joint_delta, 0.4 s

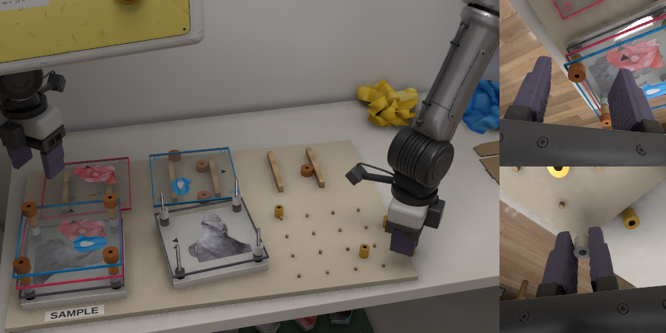R joints -49 77 -58 108 -35 -32 69, -112 -462 863, 0 0 -100, 71 -71 0, 15. L joints 15 31 -80 133 21 -104 42, 164 75 965, 0 -1 -100, -70 -71 1, 56. Torso joints 634. Base. Camera -801 46 1628, 76 -26 -60, -33 -94 0

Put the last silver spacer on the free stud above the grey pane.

R531465478642616349361485 L500500500500500500500500 B500500500
